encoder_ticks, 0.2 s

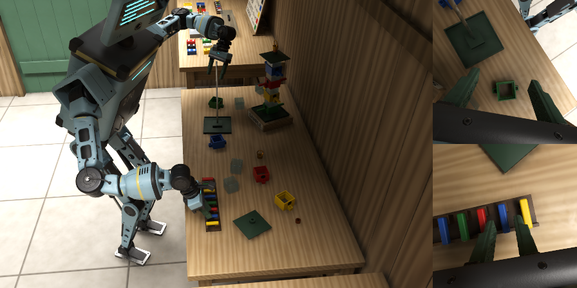R joints 56 49 -32 93 -123 72 -1, 573 -356 815, 39 19 -90, 41 -91 -2, 27. L joints 77 90 -53 116 -65 88 -86, 345 389 975, -16 -41 -90, -93 37 -1, 72. Torso joints 428. Base. Camera 965 -1355 1968, -26 74 -61, 95 33 -1
2682,2606,1684,3108,653,2862,2039,27,2929,3066,1447,3372,1314,3047,1072,72,428,0,0,2048

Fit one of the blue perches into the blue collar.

2678,2592,1676,3085,643,2843,2030,27,2929,3067,1447,3372,1314,3047,1072,72,428,0,0,2048
